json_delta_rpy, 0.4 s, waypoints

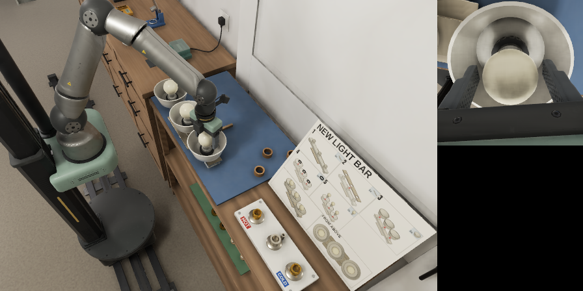R 445 -253 108, 0 0 -100, 33 -95 0, 74. Base. Camera 147 -887 953, 30 55 -78, 88 -47 1

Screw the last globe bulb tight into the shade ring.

{"arm": {"position": {"x": -2.6, "y": 1.4, "z": 44.8}, "rotation": {"roll": -2.5, "pitch": -0.9, "yaw": 5.6}}, "base": {"forward": 0.0, "left": -0.1, "turn_left": 0.0}}
